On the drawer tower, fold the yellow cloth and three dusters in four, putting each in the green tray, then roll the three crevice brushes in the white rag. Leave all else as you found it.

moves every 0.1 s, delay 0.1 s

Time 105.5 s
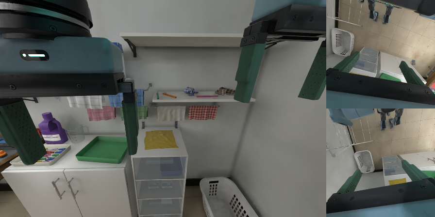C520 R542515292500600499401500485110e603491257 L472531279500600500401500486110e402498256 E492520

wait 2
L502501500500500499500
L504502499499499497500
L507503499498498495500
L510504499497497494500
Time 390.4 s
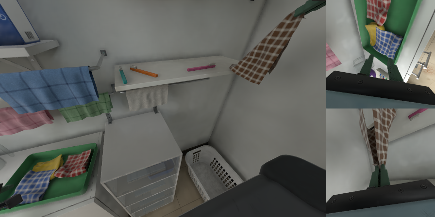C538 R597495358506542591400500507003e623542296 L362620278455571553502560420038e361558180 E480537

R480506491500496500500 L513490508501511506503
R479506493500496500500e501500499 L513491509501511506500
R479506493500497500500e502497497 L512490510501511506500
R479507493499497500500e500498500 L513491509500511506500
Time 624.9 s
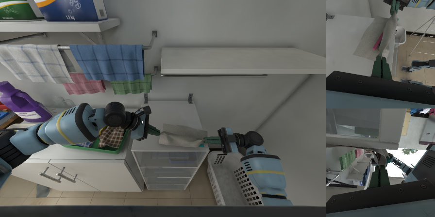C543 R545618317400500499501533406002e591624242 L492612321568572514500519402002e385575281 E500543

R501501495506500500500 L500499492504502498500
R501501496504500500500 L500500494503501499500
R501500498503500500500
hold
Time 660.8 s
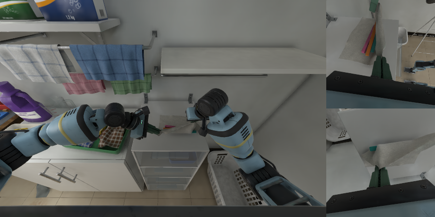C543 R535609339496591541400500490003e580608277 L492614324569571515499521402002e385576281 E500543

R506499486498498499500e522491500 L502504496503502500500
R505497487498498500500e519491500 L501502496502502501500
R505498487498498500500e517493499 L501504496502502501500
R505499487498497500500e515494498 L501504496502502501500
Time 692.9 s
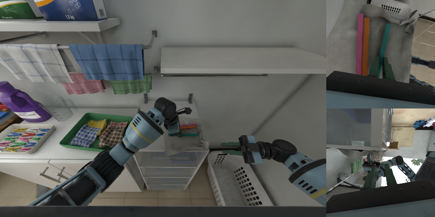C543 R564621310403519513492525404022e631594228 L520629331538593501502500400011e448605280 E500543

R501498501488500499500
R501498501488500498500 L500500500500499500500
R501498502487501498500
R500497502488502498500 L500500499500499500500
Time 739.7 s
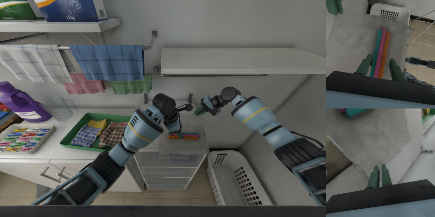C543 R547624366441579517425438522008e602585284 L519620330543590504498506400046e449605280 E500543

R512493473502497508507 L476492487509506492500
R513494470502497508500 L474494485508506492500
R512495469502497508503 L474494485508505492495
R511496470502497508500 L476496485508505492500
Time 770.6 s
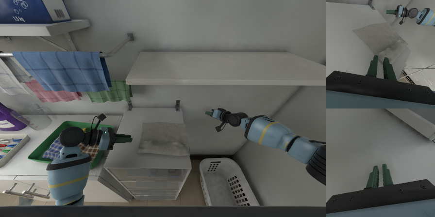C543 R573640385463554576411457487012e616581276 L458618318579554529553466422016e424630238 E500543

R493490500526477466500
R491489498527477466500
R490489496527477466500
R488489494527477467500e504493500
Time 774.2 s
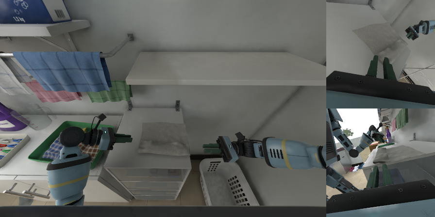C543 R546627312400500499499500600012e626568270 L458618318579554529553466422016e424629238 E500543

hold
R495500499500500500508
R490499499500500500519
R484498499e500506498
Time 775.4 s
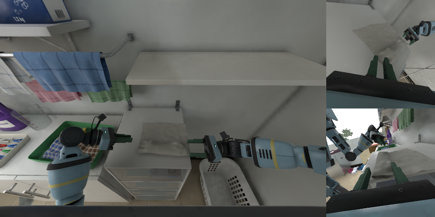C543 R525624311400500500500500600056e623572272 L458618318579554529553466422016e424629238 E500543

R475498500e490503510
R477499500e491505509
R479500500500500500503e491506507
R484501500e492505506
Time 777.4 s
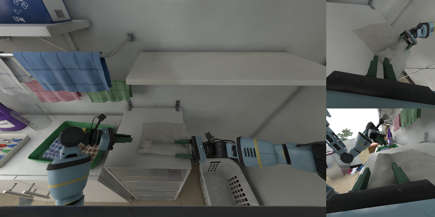C543 R511626311400500500500500600059e616577278 L458618318579554529553466422016e424629238 E500543

R500504500
R500503500
R500503500
hold
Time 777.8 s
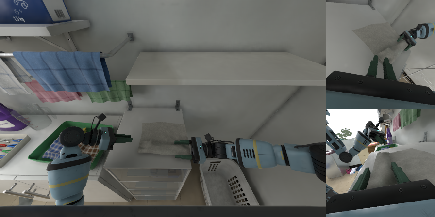C543 R511628311400500501501499600059e615579277 L458618318579554529553466422016e424629238 E500543

hold
hold
R500501500499500500491
R500501500499500500484
hold
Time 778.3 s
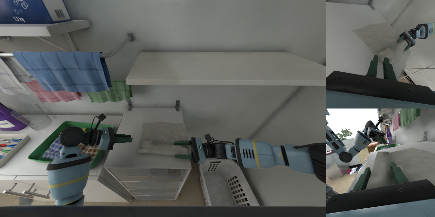C543 R511628311400500501501500600048e615579277 L458618318579554529553466422016e424629238 E500543

hold
hold
R500500500500500499490
R500500500500500499490
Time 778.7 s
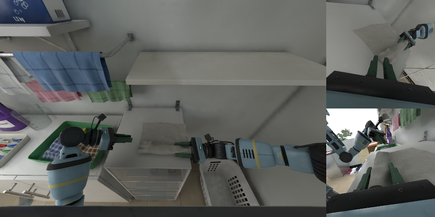C543 R511628311400500501501500600040e615579277 L458618318579554529553466422016e424629238 E500543

R500500501500500500500
hold
R500500500500500500490
hold
hold
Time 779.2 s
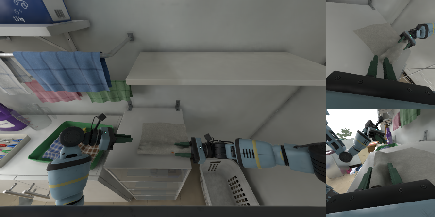C543 R511628311400500501501500600039e615579277 L458618318579554529553466422016e424629238 E500543

hold
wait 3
R500500500498500500500
R500497501492500501500
R500494502486500501500
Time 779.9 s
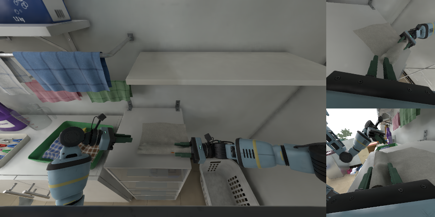C543 R511628311400500501501503600039e615579277 L458618318579554529553466422016e424629238 E500543

R500492502482500501500e499490506
R500493502481500501500
R499493502481499501500
R500493502481499501500
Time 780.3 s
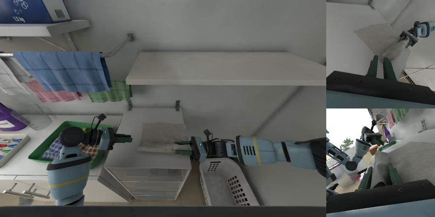C543 R511626312400500501501529596039e615575279 L458618318579554529553466422016e424629238 E500543

R500494503482500500500
R500494503482500500500
R499494503482500501500e497491506
R500495504482500501500e497491507
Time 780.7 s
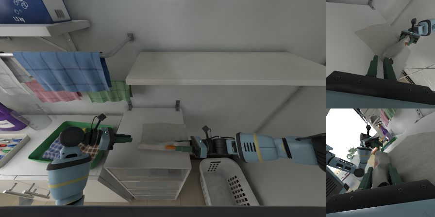C543 R511623313400500501500554584039e615572281 L458618318579554529553466422016e424629238 E500543

R500496505481500500500e497492506
R500496504481500500500e497493505
R500495504482500501500e497492505
R500497504482500501500
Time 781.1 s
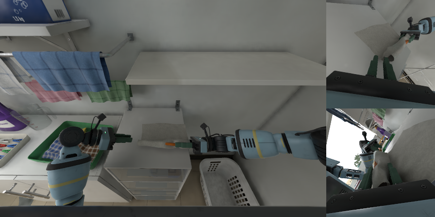C543 R511621314400500501501575566039e613568283 L458618318579554529553466422016e424629238 E500543

R500497505481500501500
R500497505482500501500e500500500
R500498504482500500500
R500499504482500500500
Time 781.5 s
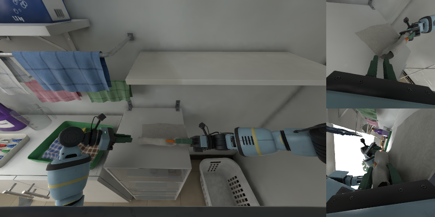C543 R511620316400500500500590543039e612566285 L458618318579554529553466422016e424629238 E500543

R500498505481500501500
R500500505481501501500e499502499
R500500505482501500500e499502499
R501500505482500501500
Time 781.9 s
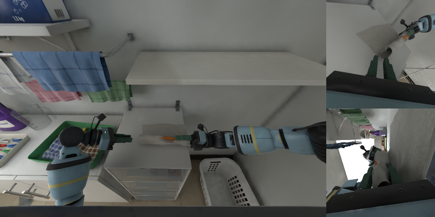C543 R511620319400500501500599516039e611566286 L458618318579554529553466422016e424630238 E500543

R500500505482500501500
R499500505482500500500e499502501
R500499504482500500500
R501500504481500501500
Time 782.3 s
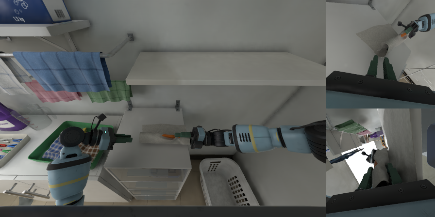C543 R511620321400500501500599489039e610566286 L458618318579554529553466422016e424629238 E500543

R500499505481500501500e498502501
R500501505482500501500
R500501505482500501500
R500501505481500501500
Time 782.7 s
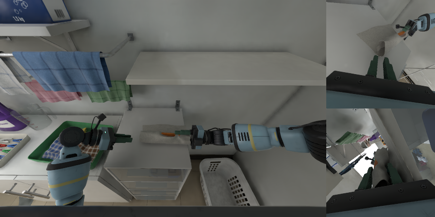C543 R511620323400500501499592462039e610567287 L458618318579554529553466422016e424629238 E500543

R500502505481500500500e498503501
R500502505482500500500
R500503504482500501500
R500503504481500501500
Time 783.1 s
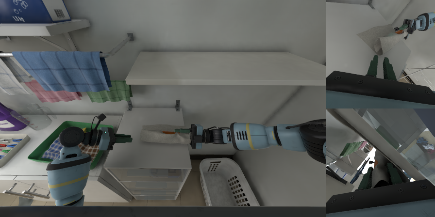C543 R511620325400500501500578438039e608567288 L458618318579554529553466422016e424629238 E500543

R500504504481500500500e497504500
R500503504482500500500
R500505504482501501500
R499506503482500501500
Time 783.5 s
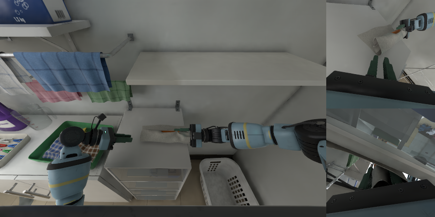C543 R511622327400500501499558419039e607568289 L458618319579554529553466422016e424629238 E500543

R500505503482500501500e498505501
R500504504482500500500e498505501
R500506503481500500500
R500504503481500501500
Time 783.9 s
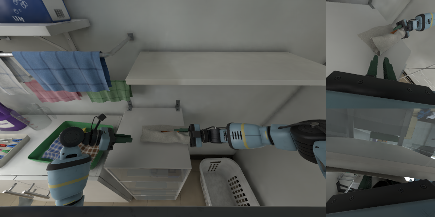C543 R510624328400500501499534406039e605569289 L458618318579554529553466422016e424629238 E500543

R500507502482500501500e497507499
R500507502482500501500
R501504501481500500500
R500500501481500500500
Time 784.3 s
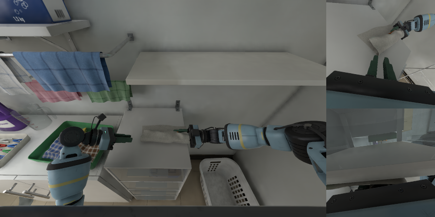C543 R510627329400500501499506400039e603572290 L458618318579554529553466422016e424629238 E500543

R500497502482500501500e502501499
R500495502482500501500
R500494502482500500500
R500492503482500500500e501495500
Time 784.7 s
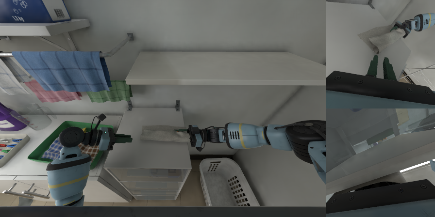C543 R511625330400500501499478402039e603571290 L458618318579554529553466422016e424629238 E500543

R500495503481500501500e502499498
R500495504481501501500
R500495503482500501500
R500494503482500501500
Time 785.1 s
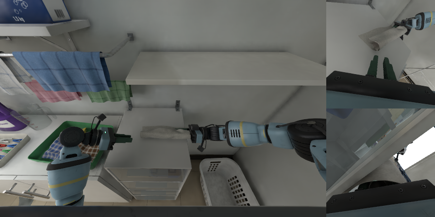C543 R510623331400500501499452412039e603569290 L458618318579554529553466422016e424629238 E500543

R500495504482500501500e501499500
R500496504481500501500
R500496504481500500500
R500495504482500501500e498498501
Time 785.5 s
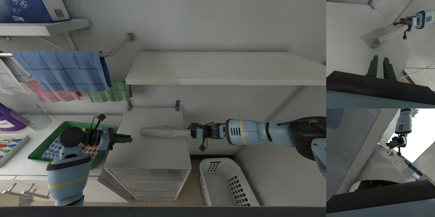C543 R511621333400500501499430429039e603568291 L458618318579554529553466422016e424629238 E500543

R500497505482500501500e499502499
R500498505482500501500e498501501
R500498505482500500500e497498503
R500498505482500500500e498499502
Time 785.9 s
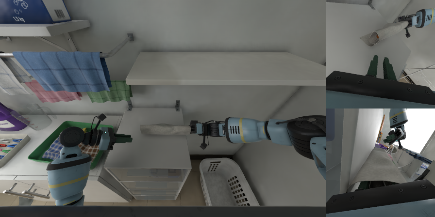C543 R510620335400500501499413451039e602567291 L458618318579554529553466422016e424629238 E500543

R500498505482500501500e498502500
R500499504481500501500e497502501
R500499505481500501500
R499500505482500501500
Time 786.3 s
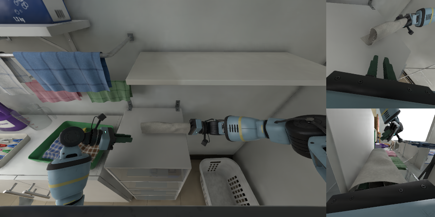C543 R511620337400500501500403477039e602568292 L458618318579554529553466422016e424629238 E500543

R500500505482500501500
R500500505482500500500e498502501
R500500505481500500500
R500500505481500501500
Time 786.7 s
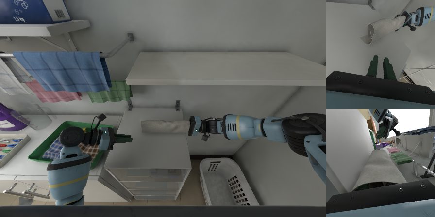C543 R510620339400500501500400504039e600567293 L458618318579554529553466422016e424629238 E500543

R500499505482500501500
R500500505482500501500
R500500505482500501500
R499501505481500501500
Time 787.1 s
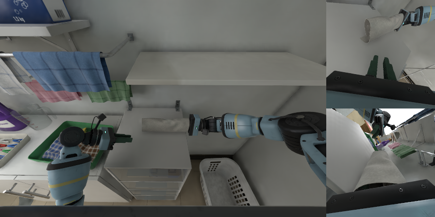C543 R511620341400500501500405532039e598567294 L458618318579554529553466422016e424629238 E500543

R500501505482500500500
R500503505482500500500
R500503505481500501500
R500504504482500501500
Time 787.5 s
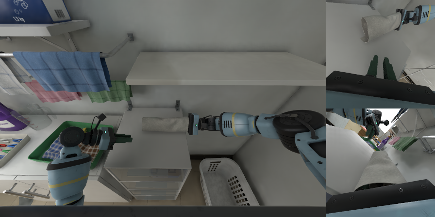C543 R510621344400500500500417556039e595567295 L458618318579554529553466422016e424629238 E500543

R500505504483500500500e489496506
R499504503485500500500e479488511
R499502503490501500500e482488509
hold
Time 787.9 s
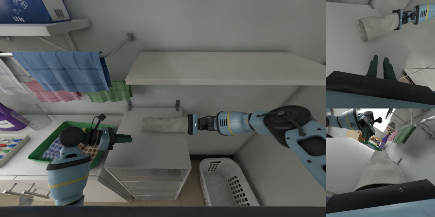C543 R510622345400500500500433574039e589565298 L458618318579554529553466422016e424630238 E500543

hold
hold
hold
hold
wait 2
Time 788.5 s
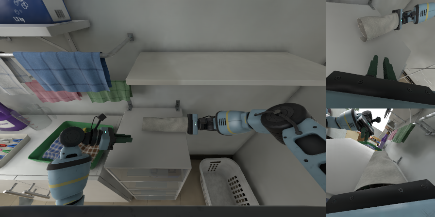C543 R510623345400500501501434575039e587564299 L458618318579554529553466422016e424629238 E500543

hold
hold
hold
hold
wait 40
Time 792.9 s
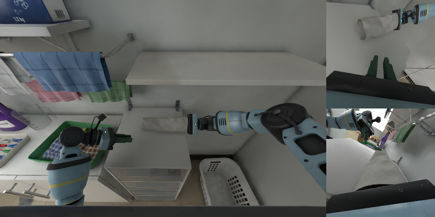C543 R510623345400500501501434575039e587564299 L458618318579554529553466422016e424629238 E500543

hold
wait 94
R500499499 L501498500502501501503
L502497500504502502507
R501500498 L503495501506503504500
